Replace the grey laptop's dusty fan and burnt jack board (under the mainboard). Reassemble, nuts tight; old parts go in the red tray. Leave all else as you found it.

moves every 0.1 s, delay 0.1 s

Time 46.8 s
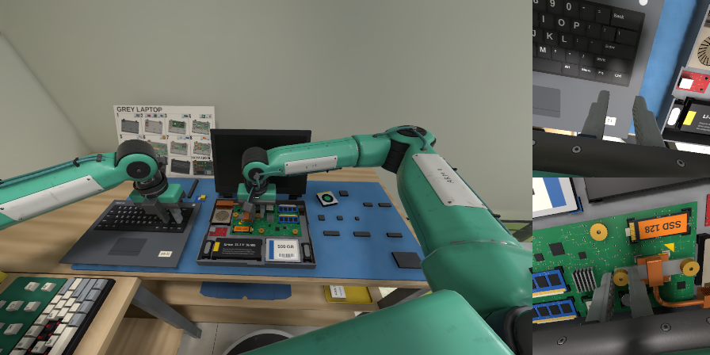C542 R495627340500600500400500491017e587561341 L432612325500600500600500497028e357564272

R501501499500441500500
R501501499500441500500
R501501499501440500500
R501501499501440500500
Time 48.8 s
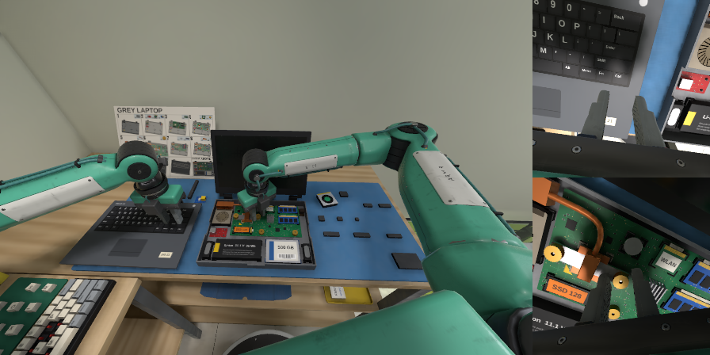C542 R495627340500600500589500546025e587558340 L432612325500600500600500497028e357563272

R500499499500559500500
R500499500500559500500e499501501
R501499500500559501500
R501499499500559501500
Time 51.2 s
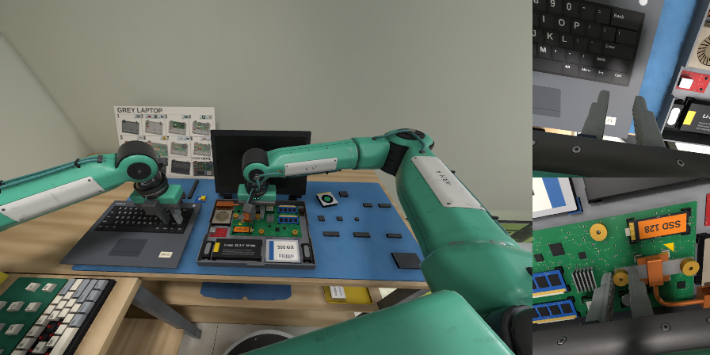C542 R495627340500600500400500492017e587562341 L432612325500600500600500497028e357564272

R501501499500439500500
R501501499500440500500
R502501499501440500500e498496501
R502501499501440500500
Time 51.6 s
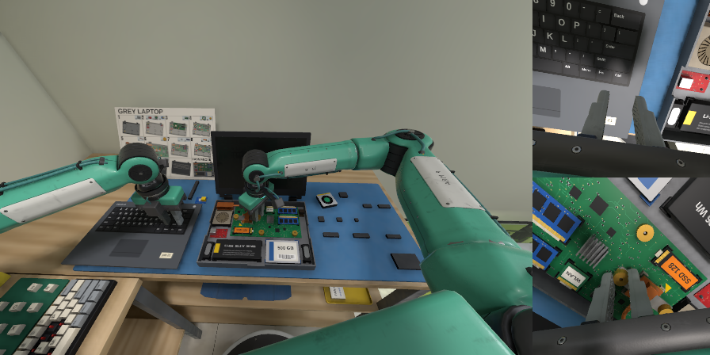C542 R495628340500600500445500417017e587562341 L432613325500600500600500497028e357564272

R502501499501441499500
R502501499500441499500
R502501500500440499500e498498501
R502501500500440500500
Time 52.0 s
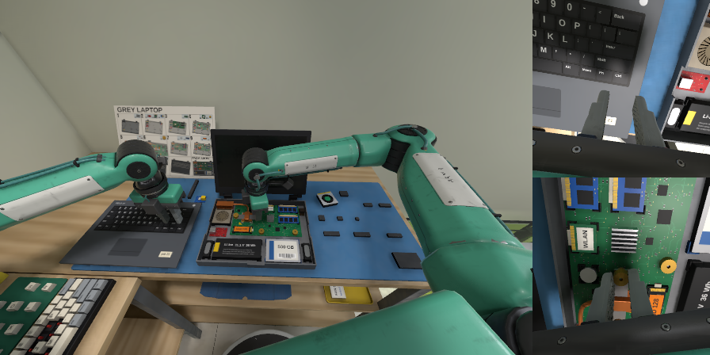C542 R495626339500600500530500405017e587559341 L432611325500600500600500497028e357563272

R502501500501440500500
R502501500501440499500
R502501500501440499500e498498501
R501501500500441500500
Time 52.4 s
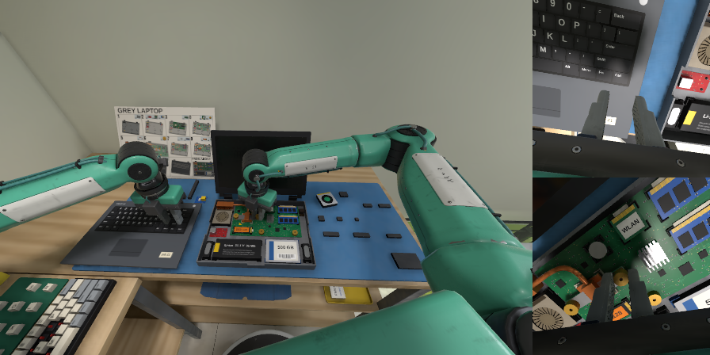C542 R495627339500600500594500465017e587559341 L432612325500600500600500497028e357564272

R501501501500441500500
R501501501501440500500e498497500
R501501501501440500500
R501501500501445500500
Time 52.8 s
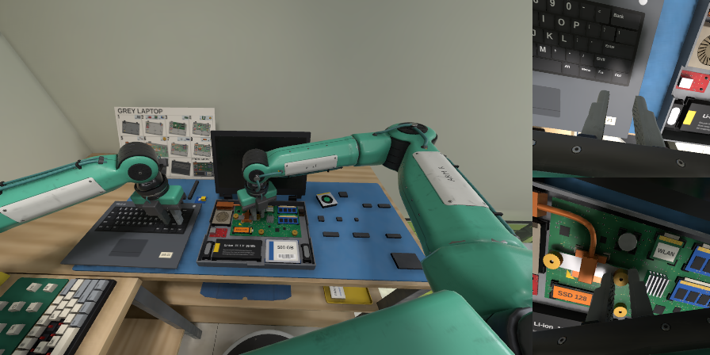C542 R495627340500600500586500551017e587558341 L432612326500600500600500497028e357564272

R501501500501465500500
hold
hold
hold
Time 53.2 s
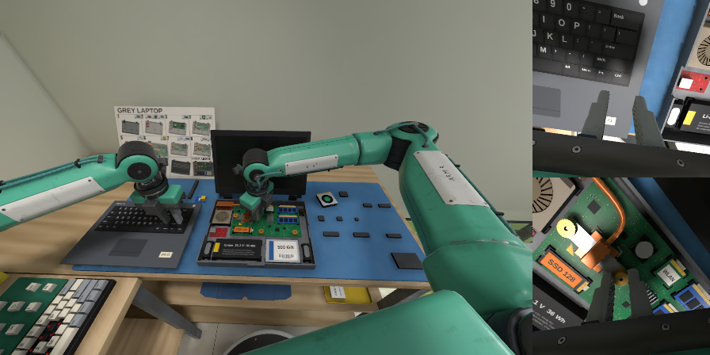C542 R495627339500600500558500581017e587558341 L432612326500600500600500497028e357564272

R500501500500524500510
R500501500500549500508
R501501500500559500500e498502501
R501499500500559500500
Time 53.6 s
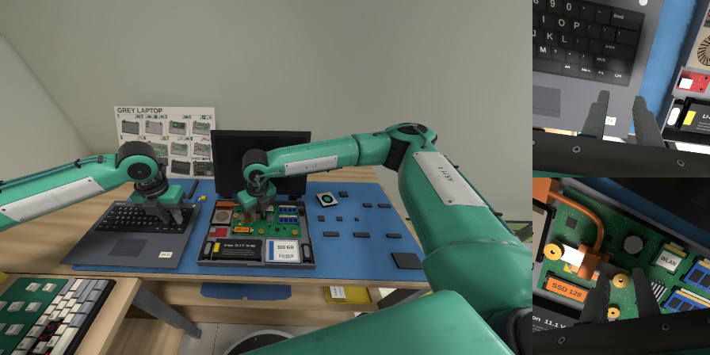C542 R495627339500600500589500546025e587559341 L432612325500600500600500497028e357564272

R500499499500559500500
R500500499500559500500e500502501
R501499499500559501500
R501499499500559501500
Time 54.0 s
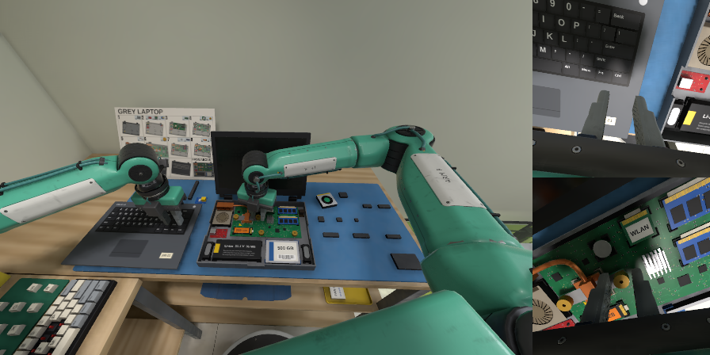C542 R495628340500600500591500459025e587560341 L432613325500600500600500497028e357564272

R501499499500559500500e500502501
R500500499500559500500
R500499499500559500500
R501499499500559500500e500500501
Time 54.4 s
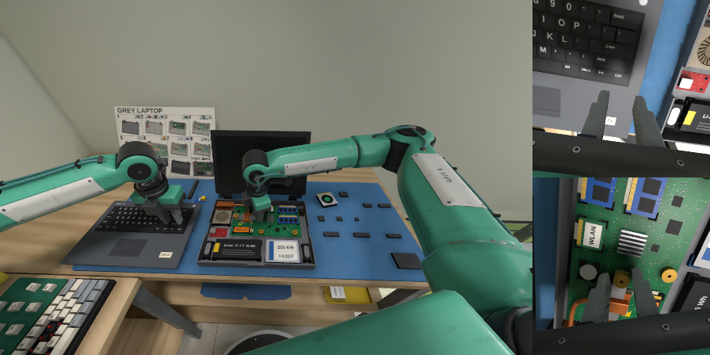C542 R495627339500600500525500403025e587560341 L432612325500600500600500497028e357564272

R501499499500559501500
R500499499500559501500
R500500500500559500500
R500500500500559500500
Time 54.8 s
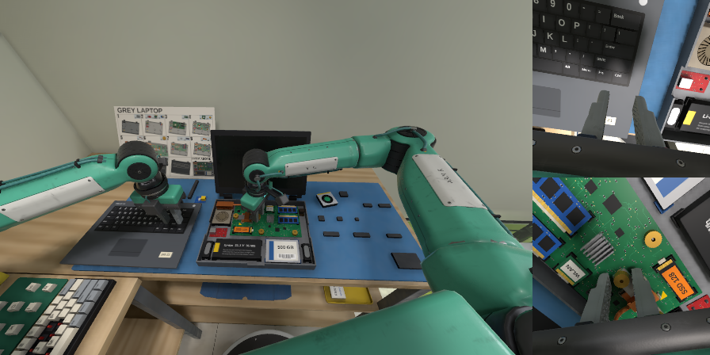C542 R495627339500600500440500420025e587560340 L432612325500600500600500497028e357564272

R500499499500559500500e499500501
R501499499500559500500 Le501500501
R501498499500559500500e500503500
R501499499500551501475
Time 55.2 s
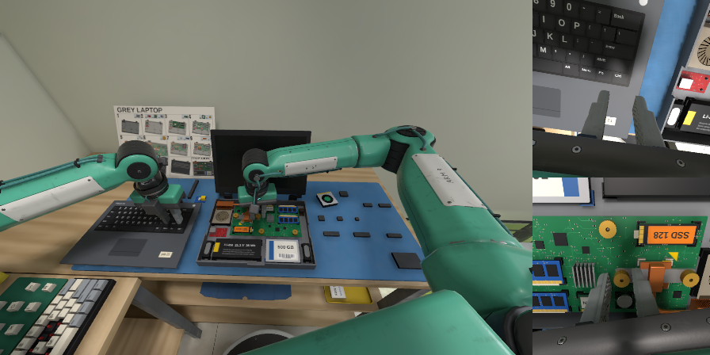C542 R495627340500600500400500497025e587561340 L432612325500600500600500497028e357565272

R501501499500509500500
R501499500500465499500
R501499500500445500500
R501499500501441500500e499494501
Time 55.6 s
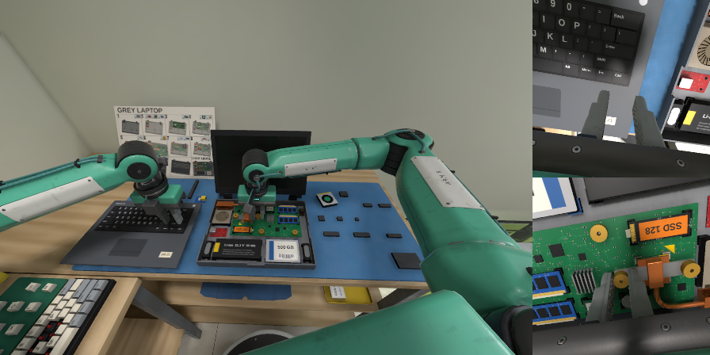C542 R495627339500600500400500492017e587562341 L432612325500600500600500497028e357564272

R501499500501440500500 Le501499501
R501499500501440500500
R501499500501441500500
R501499500500441499500
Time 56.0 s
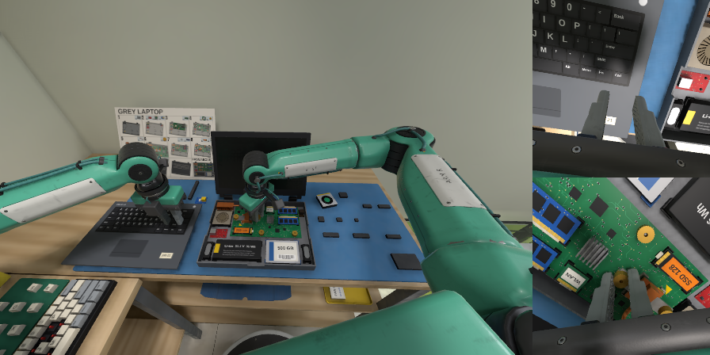C542 R495628339500600500445500417017e587560341 L432613325500600500600500497028e357564272

R501499500500441499500
R501499500501441500500
R501499500501441500500
R501499500501441500500
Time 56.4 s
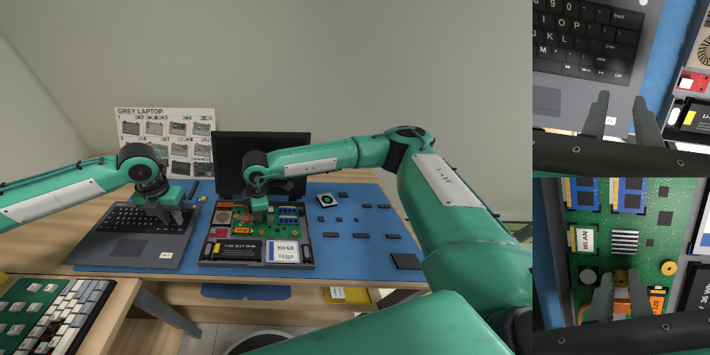C542 R495628339500600500531500405017e587560341 L432613325500600500600500497028e357565272

R501499500500441500500
R501499500500441500500
R501499500501441500500
R501499500501441500500
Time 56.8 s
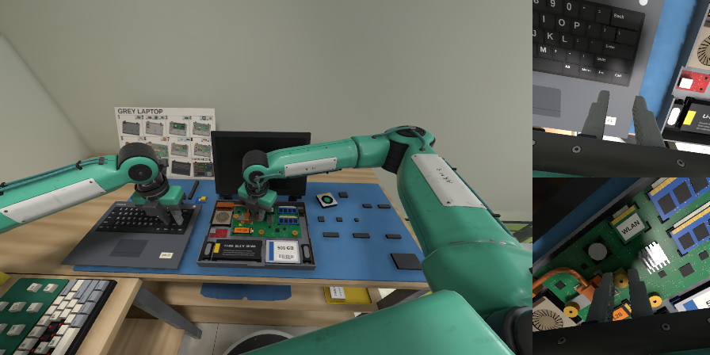C542 R495628339500600500593500464017e587560341 L432613325500600500600500497028e357565272

R501499500501441500500
R501499500501441500500
R501499500501441500500
R501499500500449500510
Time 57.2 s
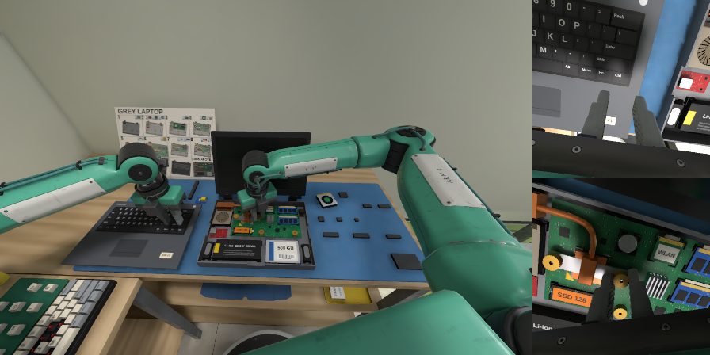C542 R495628339500600500586500551017e587560341 L432613325500600500600500497028e357565272

R501499500500490500508
R501499499500535500500e498494501 Le500501501
R501500498500555500500
R500499499500559500500
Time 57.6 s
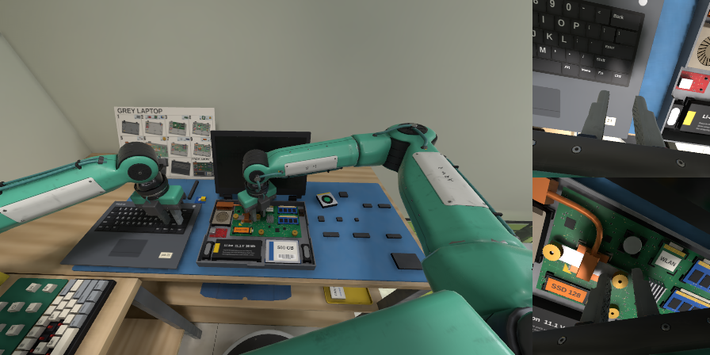C542 R495627339500600500589500546025e587558341 L432612325500600500600500497028e357564272

R500499499500559500500
R500499499500559500500
R501499499500559500500e500502500
R501499500500559500500
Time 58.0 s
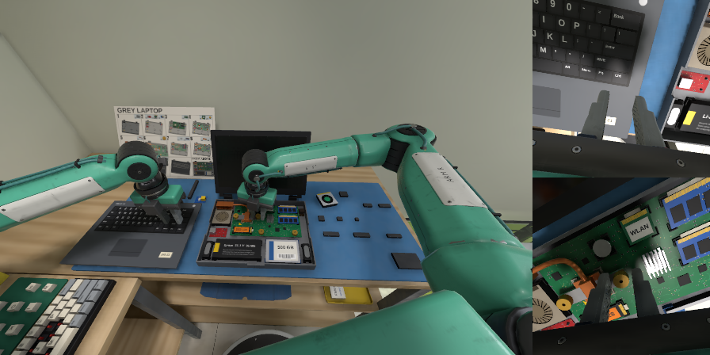C542 R495627339500600500591500459025e587559341 L432612325500600500600500497028e357564272

R501499500500559501500
R500499499500559501500e500502501
R500500499500559500500
R500500499500559500500
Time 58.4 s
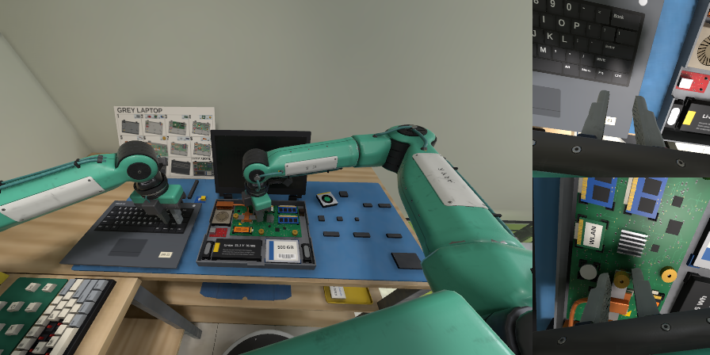C542 R495627339500600500525500403025e587560340 L432612325500600500600500497028e357564272

R501499499500559500500e501503500
R501499499500559500500
R500499499500559500500
R500499499500559501500e500501500
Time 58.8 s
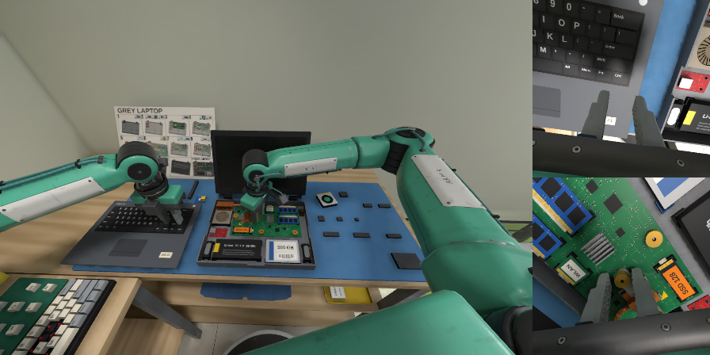C542 R495628339500600500440500420025e587561341 L432612325500600500600500497028e357564272

R501499499500559501500
R501499499500559500500
R500499499500559500500
R500499499500551500475
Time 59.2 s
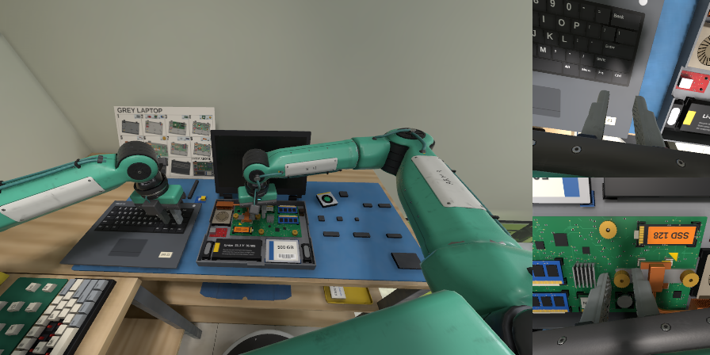C542 R495627339500600500400500497025e588562340 L432612325500600500600500497028e357564272

R501500499500510500500e500500500
R501500500500465500500
R501500500500444500500
R501500500500441500500
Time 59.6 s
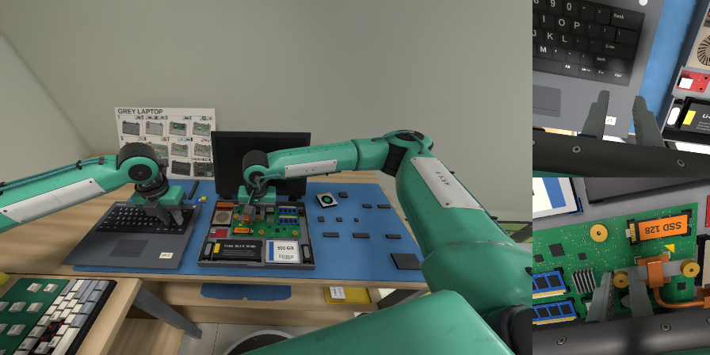C542 R495628340500600500400500491017e587563341 L432613325500600500600500497028e357564272

R501500500501441500500e498495501
R501500500501441500500
R501500500501441500500
R501500500501441500500
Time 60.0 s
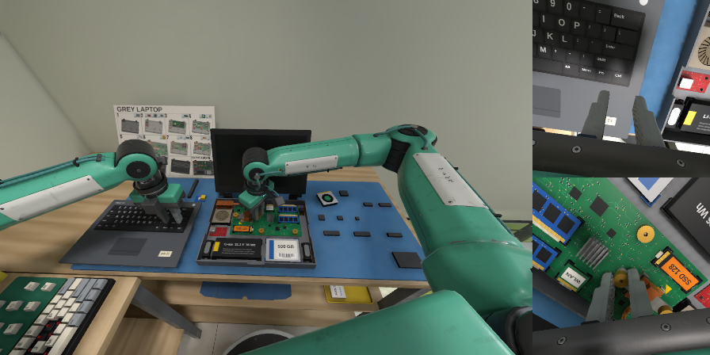C542 R495626340500600500445500417017e588559341 L432611326500600500600500497028e357563272

R501500500501441500500e498497501
R501500500501441499500
R501500500501441499500
R501500500501441500500
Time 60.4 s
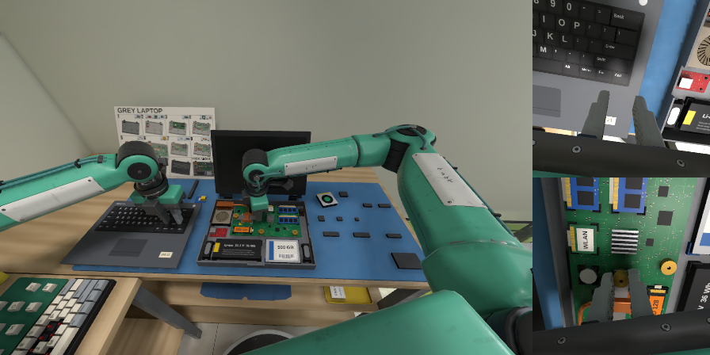C542 R495627340500600500531500405017e587559341 L432612325500600500600500497028e357564272

R501500500500441500500
R501500500500441500500e500498500
R501500500501441500500
R501500500501441500500
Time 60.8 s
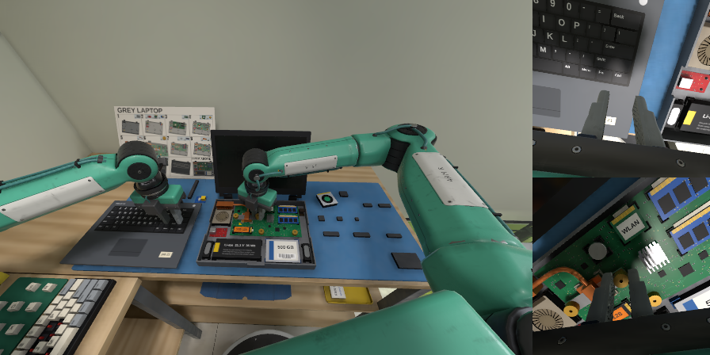C542 R495627340500600500593500464017e587559341 L432612325500600500600500497028e357564272

R501500500501441500500e500498500
R501500500500441500500
R501500500500441500500
R501500500501445500500e499497500
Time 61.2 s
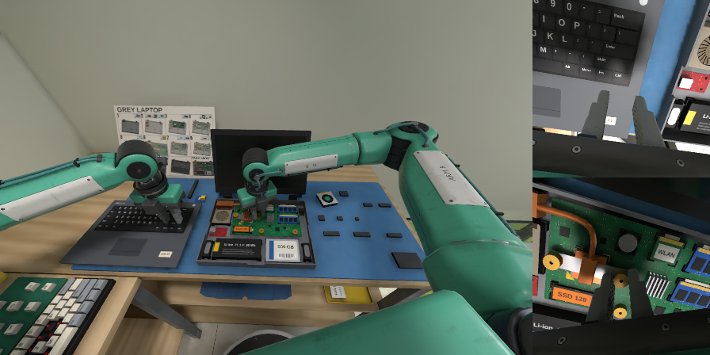C542 R495626340500600500586500551017e587557341 L432611325500600500600500497028e357563272

R501500500501465500500 Le501498501
hold
hold
hold
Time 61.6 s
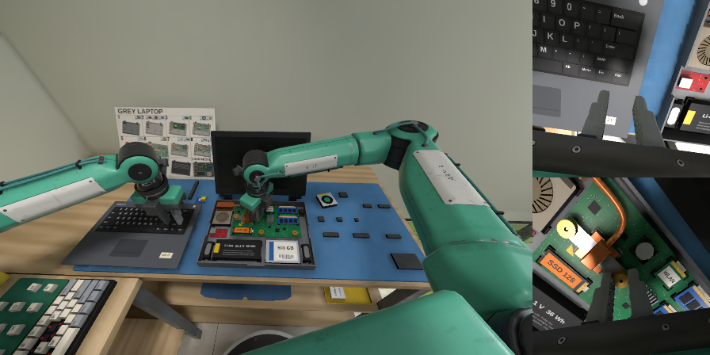C542 R495628340500600500558500582017e587557341 L432613325500600500600500497028e357564272

R501500500500525500510
R501500500500550500508
R501500499500559500500
R501499498500559500500
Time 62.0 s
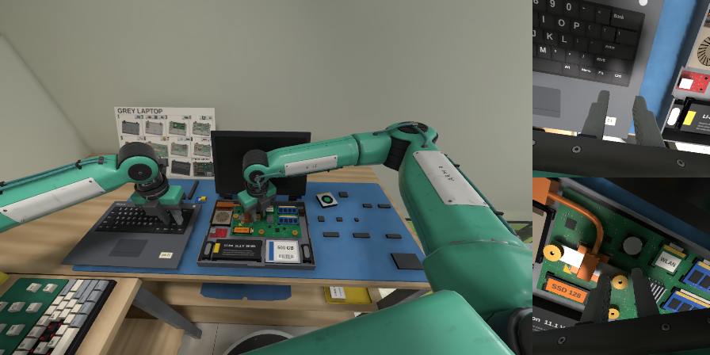C542 R495628340500600500589500546025e587558340 L432613325500600500600500497028e357564272

R500499499500559500500
R500499499500559500500
R500499499500559500500e498500500
R501499499500559500500
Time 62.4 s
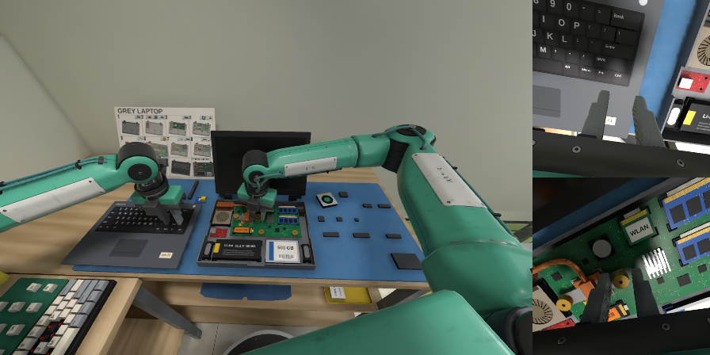C542 R495628339500600500591500459025e587559341 L432613325500600500600500497028e357564272

R500499500500559501500
R500499500500559501500
R501499499500559500500
R501500499500559500500e499501501
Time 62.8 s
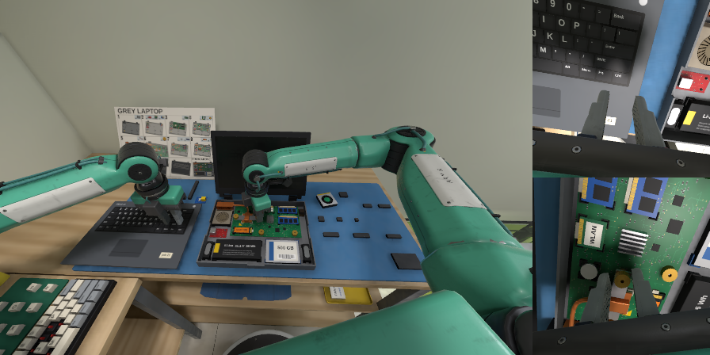C542 R495628340500600500525500403025e587560341 L432613325500600500600500497028e357564272

R500499499500559500500
R500499499500559500500
R501499499500559500500
R501500499500559501500
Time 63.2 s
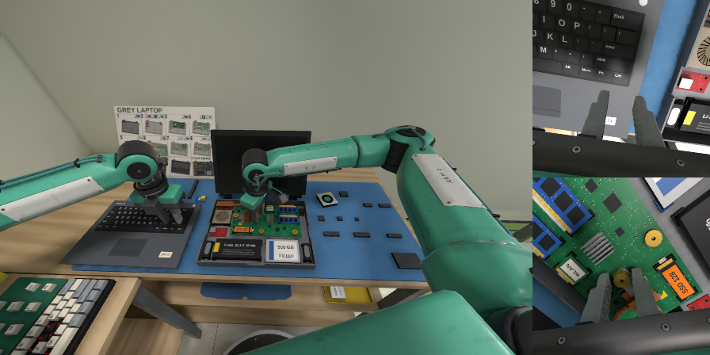C542 R495627340500600500440500420025e587560341 L432612325500600500600500497028e357564272

R501499499500559501500e499500500
R501499499500559500500
R500499499500559500500
R500499499500551500475
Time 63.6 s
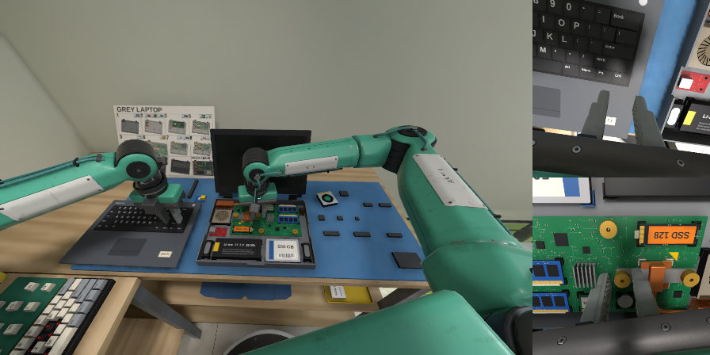C542 R496626339500600500400500497025e588560340 L432611325500600500600500497028e357563272

R501499499500509500500
R501499499500465500500
R501499499500445500500e500498500
R501500499500441500500
